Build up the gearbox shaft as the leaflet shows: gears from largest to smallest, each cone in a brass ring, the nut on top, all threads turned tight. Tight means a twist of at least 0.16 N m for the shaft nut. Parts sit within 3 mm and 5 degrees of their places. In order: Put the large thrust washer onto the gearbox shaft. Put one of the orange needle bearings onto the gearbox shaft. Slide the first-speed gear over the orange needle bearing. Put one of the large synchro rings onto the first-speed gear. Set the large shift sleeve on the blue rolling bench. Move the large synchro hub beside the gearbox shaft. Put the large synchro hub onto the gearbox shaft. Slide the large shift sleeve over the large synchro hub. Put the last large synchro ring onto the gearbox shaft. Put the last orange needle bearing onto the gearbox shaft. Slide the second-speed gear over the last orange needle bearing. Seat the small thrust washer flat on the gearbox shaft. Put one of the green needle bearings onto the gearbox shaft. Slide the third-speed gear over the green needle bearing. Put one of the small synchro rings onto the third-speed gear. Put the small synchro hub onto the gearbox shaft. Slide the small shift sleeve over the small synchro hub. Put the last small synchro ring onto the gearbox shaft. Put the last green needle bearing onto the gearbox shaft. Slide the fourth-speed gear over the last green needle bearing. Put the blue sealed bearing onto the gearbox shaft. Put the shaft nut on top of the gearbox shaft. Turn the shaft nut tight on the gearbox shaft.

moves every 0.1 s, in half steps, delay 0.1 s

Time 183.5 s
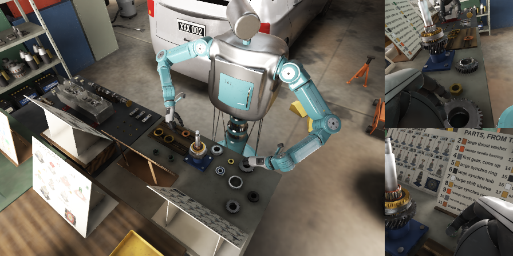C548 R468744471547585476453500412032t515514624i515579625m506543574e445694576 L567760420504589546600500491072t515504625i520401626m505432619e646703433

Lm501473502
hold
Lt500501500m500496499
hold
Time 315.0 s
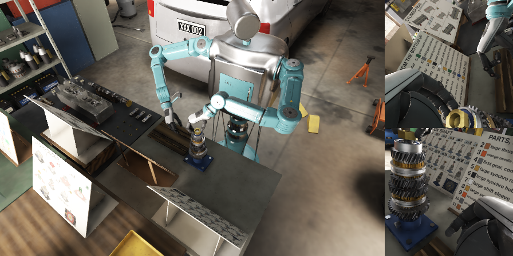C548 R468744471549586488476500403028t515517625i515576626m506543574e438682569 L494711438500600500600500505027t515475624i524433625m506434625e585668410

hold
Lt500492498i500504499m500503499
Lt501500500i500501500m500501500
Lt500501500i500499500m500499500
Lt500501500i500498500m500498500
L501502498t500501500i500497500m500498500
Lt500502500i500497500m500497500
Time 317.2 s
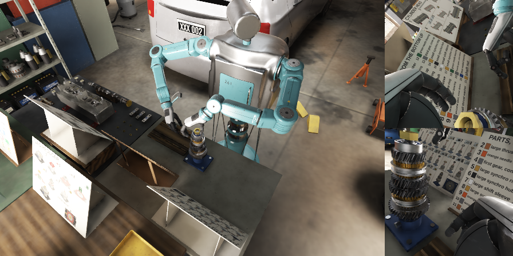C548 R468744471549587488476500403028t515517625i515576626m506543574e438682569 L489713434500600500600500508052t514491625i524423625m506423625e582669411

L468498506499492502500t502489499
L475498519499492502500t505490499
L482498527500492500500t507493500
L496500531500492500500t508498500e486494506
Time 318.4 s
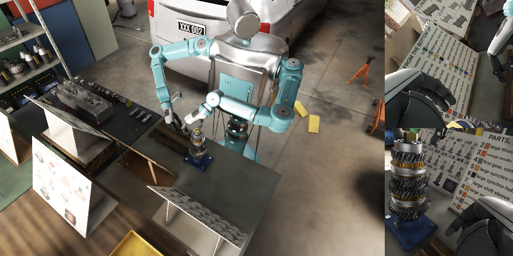C548 R468744471549586488476500403028t515517625i515576626m506543574e438682569 L490713438500600500597500524050t522488625i524423625m506423625e580669412

L496500462500492500500t490500500
L485500468500492500500t492496499
L476500477500492500500t495492500
L471500490498492499500t498490500
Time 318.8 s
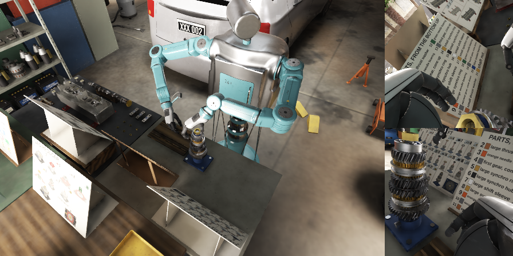C548 R468744471549586488476500403028t515517625i515576626m506543574e438682569 L489713432500600500596500529054t511492624i524423625m506423625e581669412

L470498503498492499500t501490500
L474498516500492500500t504491500
L481498524501492503500t507492500
L494500530500492500500t509496500
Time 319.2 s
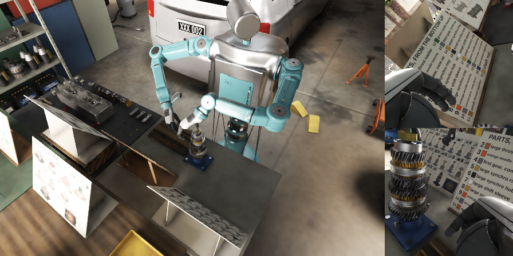C548 R468744471549586488476500403028t515517625i515576626m506543574e438682569 L484713432500600500594500534043t507481624i524423625m506423625e575669414

L506502534500492500500t509501500e489494504
L517502529500492500500t508505501
L527504518500492500500t506509501
L533504505500492500500t502511501
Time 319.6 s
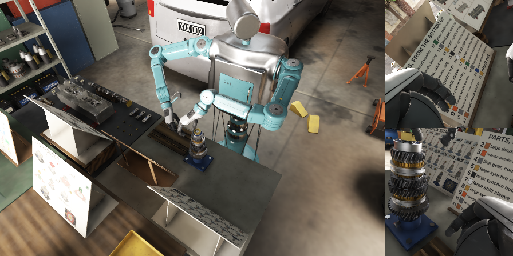C548 R467744471549586488476500403028t515517625i515576626m506543574e438682569 L484713438500600500592500539036t519474623i524423625m506423625e573668415

L534504494500492500500t499512501
L529502481501492498500t495511501
L523502471499492497500t493508501
L512502466498492499500t491504500
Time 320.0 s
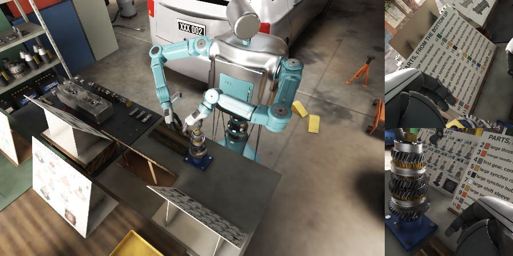C548 R468744471549586488476500403028t515517625i515576626m506543574e438682569 L490713437500600500590500544050t523488624i524423625m506423625e577669413

L500502464500492500500t491499500
L487500467500492500500t493495500
L478500476500492500500t495491500
L472498489500492500500t498489500
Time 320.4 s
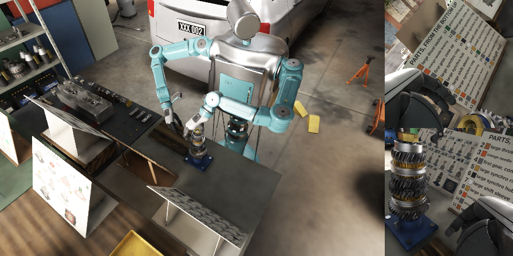C548 R468744471549587488476500403028t515517625i515576626m506543574e438682569 L489713430501600500587499550054t510492624i524423625m506423625e578669413

L470498501499492502500t502489500
L473498514499492502500t505490500
L480500523500492500500t508492500
L489502530500492500500t509497500
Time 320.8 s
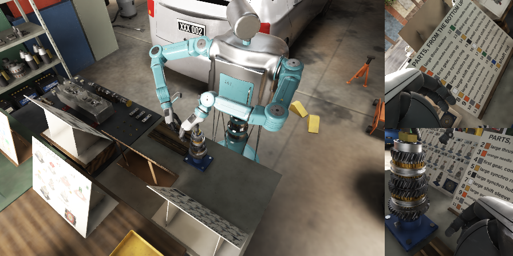C548 R468744471549587488476500403028t515517625i515576626m506543574e438682569 L485713431500600500584500554041t508479624i524423625m506423625e574669415

L502502532500492500500t509502501
L516504530500492500500t507506501
L525504521500492500500t504509501e506496496
L531504509500492500500t501511501
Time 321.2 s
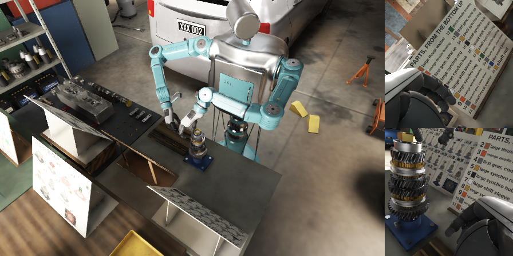C548 R467744471549586488476500403028t515517625i515576626m506543574e438682569 L485713437500600500581500558037t520475623i524423625m506423625e570669416

L535502497500492500500t497511501
L532502485501492498500t494509501
L527502477501492498500t492507500
L522500491t491502500
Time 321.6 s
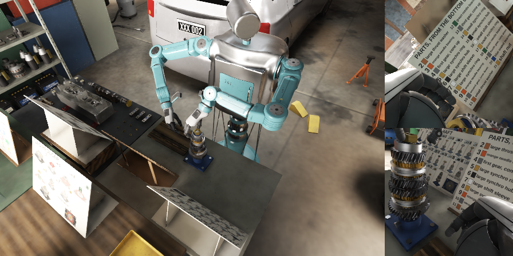C548 R468744471549586488476500403028t515517625i515576626m506543574e438682569 L491713436500600500578500563050t522488625i524423625m506423625e573669415

L519498511t492498500
L510498516t495496500
Lt500496500
L501500503t502496500
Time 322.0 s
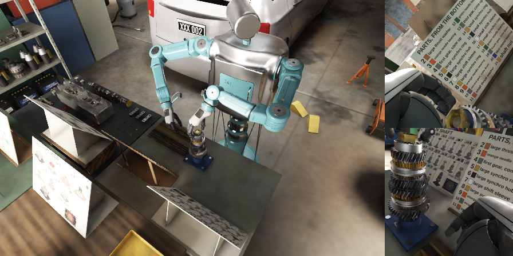C548 R468744471549586488476500403028t515517625i515576626m506543574e438682569 L494713437500600500577500564049t513487625i524423625m506423625e575669414

hold
hold
L490502493
L484502483
L489502477
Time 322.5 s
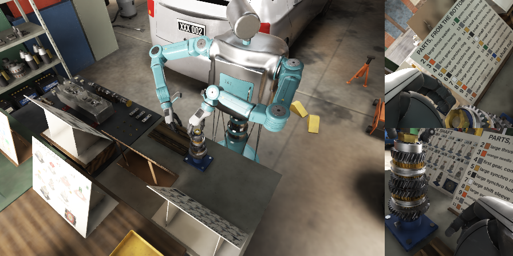C548 R468744471549586488476500403028t515517625i515576626m506543574e438682569 L493713437500600500577500564046t515484625i524423625m506423625e575669414

L501502471
L498502468t499492499
L489502468t500490499
L478500476t501489499
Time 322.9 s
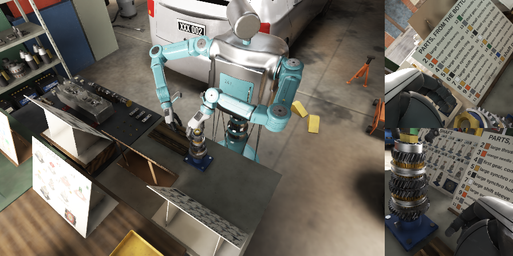C548 R468744471549587488476500403028t515517625i515576626m506543574e438682569 L493713432501600501577499564053t514491625i524423625m506423625e576669413

L471500486t503489499
L467498499t505490500
L468498511t506492500
L473500523t507496500e473494514
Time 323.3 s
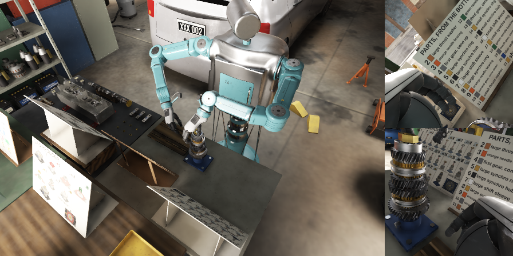C548 R468744471549587488476500403028t515517625i515576626m506543574e438682569 L488714428501600500577499564042t511481623i524423625m506423625e574669414

L484502528t507501501
L496502531t505505501
L507500530t503507501
L518502527t501509501
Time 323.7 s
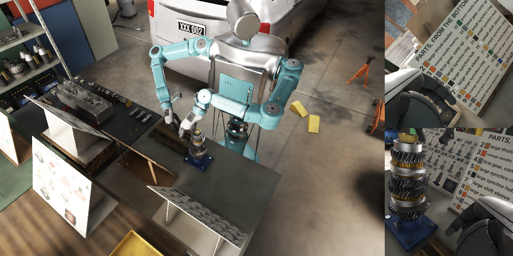C548 R468744471549586488476500403028t515517625i515576626m506543574e438682569 L484713433500600500577500564036t518474623i524423625m506423625e570668417

L526502519t499510501
L530502508t497511501
L531502495t494511501
L529502483t493508500
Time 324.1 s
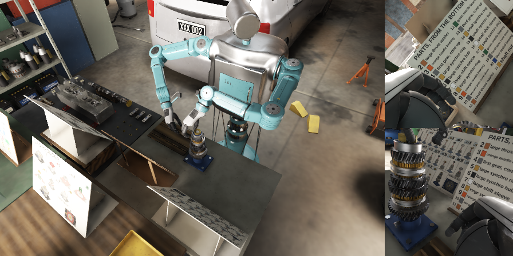C548 R467744471549586488476500403028t515517625i515576626m506543574e438682569 L488713437500600500577500564043t522481624i524423625m506423625e571669416

L523502471t491504500
L521502457t491500500
L517500448t493496500
L492500454t497494500e512492495
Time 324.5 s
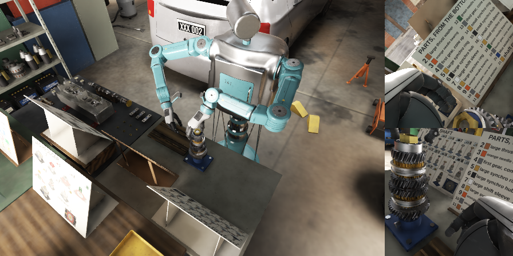C548 R468744471549586488476500403028t515517625i515576626m506543574e438682569 L493714432500600500577500564053t514492625i524423625m506423625e577669413

L462500468t502495500e480492508
L444500491t504496500e457494519
L443500512
L452500534
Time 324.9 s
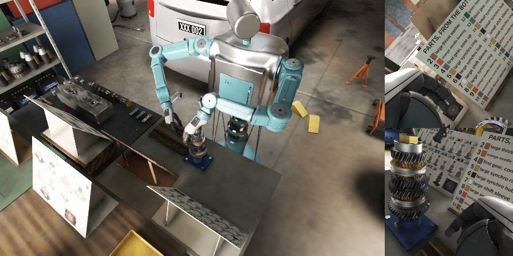C548 R468744471549586488476500403028t515517625i515576626m506543574e438682569 L487714425501600501577499564047t514485625i524423625m506423625e575668414

L469500549
L494500557
L517500557
L539500544
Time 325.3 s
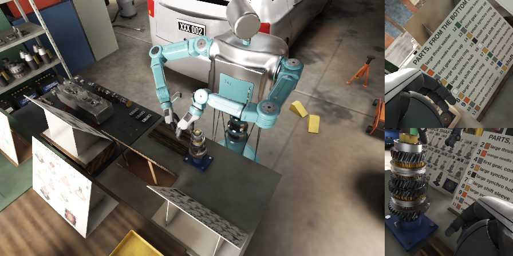C548 R468744471549586488476500403028t515517625i515576626m506543574e438682569 L481714434500600500577499564046t515484625i524423625m506423625e567669419

L551500527e526498484
L557500501e538496476
L553500484e546498474
L532500480
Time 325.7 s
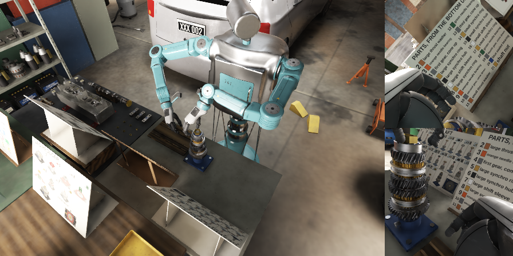C548 R468744471549586488476500403028t515517625i515576626m506543574e438682569 L490714440500600500577500564046t515484625i524423625m506423625e571669416

L508498488
L497498496
hold
hold
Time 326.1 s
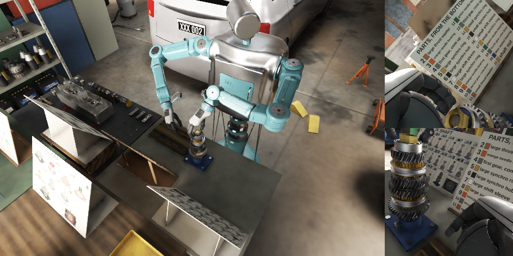C548 R468744471549586488476500403028t515517625i515576626m506543574e438682569 L494713438500600500577500564046t515484625i524423625m506423625e575669414

hold
L498500499500522500500t500497500i500501500m500501500
L497500501500540500500t500493499i500503500m500503499
L500500500499532502500t500498500i500501500m500502500
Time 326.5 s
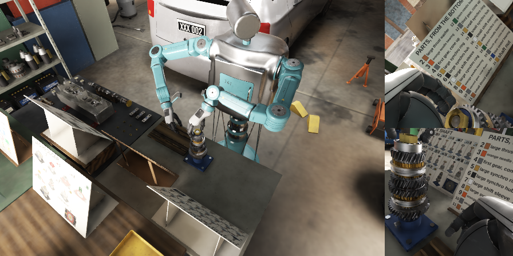C548 R468744471549586488476500403028t515517625i515576626m506543574e438682569 L494713438500600500580500560045t515484625i524423625m506423625e576669413

L500500500499514502500t500501500
L500500500
hold
hold
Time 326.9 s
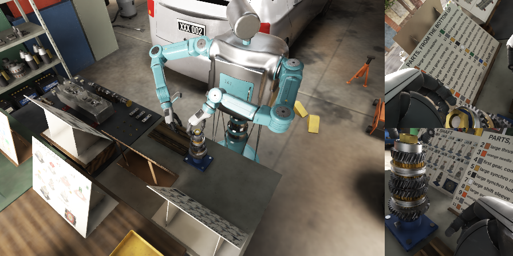C548 R468744471549586488476500403028t515517625i515576626m506543574e438682569 L494713438500600500588500547042t515482624i524424625m506425625e579669412

Lt500495500i500505500m500505500
hold
L500502500t500495500i500505500m500505500
Lt500501500i500505500m500505500
Lt500501500i500505500m500505500
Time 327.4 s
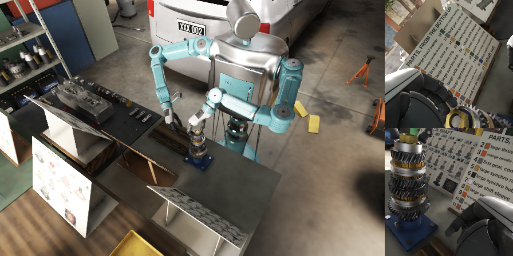C548 R468744471549586488476500403028t515517625i515576626m506543574e438682569 L494713438500600500588500547034t515479625i524429625m506430625e579669412

Li500505500m500505500
Li500505500m500505500
Li500505500m500501500
Lt501484497i499507498m500507497
Lt503468490i498513495m499513493
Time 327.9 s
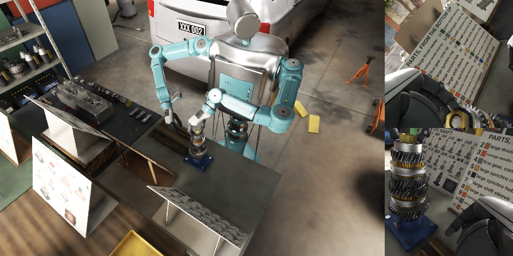C548 R468744471549586488476500403028t515517625i515576626m506543574e438682569 L494713437500600500588500547028t515479625i524436626m506435625e579669412

Lt505458483i497519492m499519491
hold
Li497521492m499520491
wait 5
L499500502501532498500
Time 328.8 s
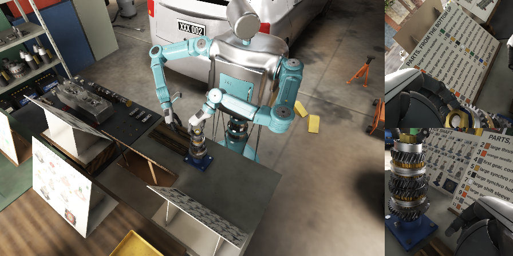C548 R468744471549586488476500403028t515517625i515576626m506543574e438682569 L494714438500600500588500547025t515476624i526436625m507436625e579669412

L499500502501562498500
L500500500500576500500t504463485i494518493m499518491e536494486
L500500500502578501500t502462484m499518491
L500500500500580500500t500461483i495519492m500518491
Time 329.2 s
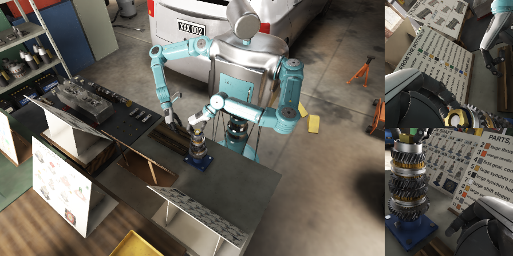C548 R468744471549586488476500403028t515517625i515576626m506543574e438682569 L494714438501600500600499508023t520475624i524437625m505438625e584669410

L500500500500580500500t497462484m501517492
L500500500500580500500
L502498501502574501500t493462484
L502498501502548501500
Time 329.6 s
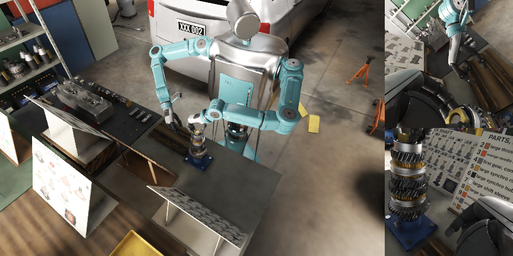C548 R468744471549586488476500403028t515517625i515576626m506543574e438682569 L494714438500600500589500454022t525475624i523437625m506438624e584670410

L500498500500522500500t489463484
L502498501
Lt485463484
hold
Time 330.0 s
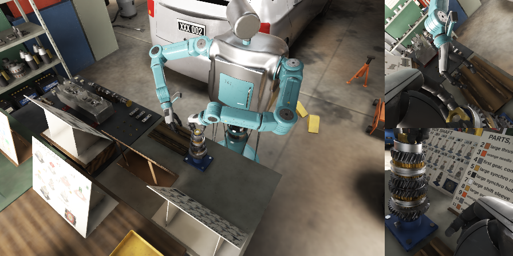C548 R468744471549586488476500403028t515517625i515576626m506543574e438682569 L494714438500600500581500442021t527474624i523437625m506438625e582671411

Lt492480494i499510496m500509496
Lt501500500i500501500m500501500
Lt500501500i500499500m500499500
Lt499502500i500499500m500498500
Lt499502500i500498500m500498500
L500500500500500500500t499502500i500498500m500498500
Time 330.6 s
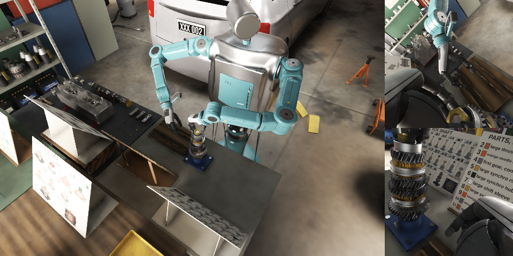C548 R468744471549586488476500403028t515517625i515576626m506543574e438682569 L494713438500600500581500441025t529476624i524435625m505436625e582671411

Lt494507500i500491500m501490500
Lt491508501i500490500m501486500
Lt491506501m501490500
Lt493502500
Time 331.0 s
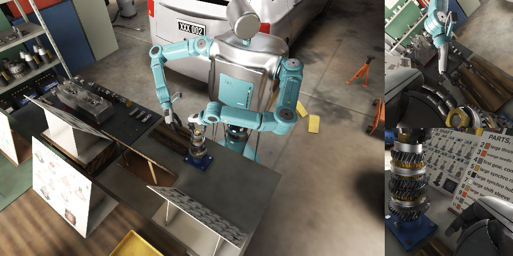C548 R468744471549586488476500403028t515517625i515576626m506543574e438682569 L494713438500600500581500441040t523482624i524427625m506427625e582671411

hold
hold
Lt499500500
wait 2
L504474500t499505500i500494500m500495500
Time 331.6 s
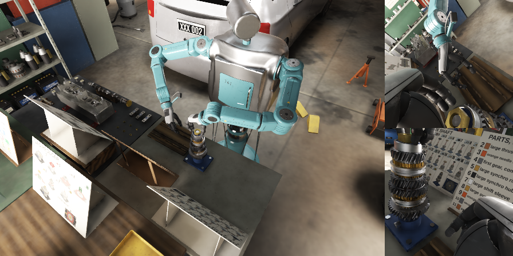C548 R468744471549586488476500403028t515517625i515576626m506543574e438682569 L494713438500600500581500441046t516484624i524423625m506423625e582671411

L510448498500498500500t499507500i500492500m500493500
L518446495500486500500
L527464495500472500500t500503500
L537476493500462500500e548472484
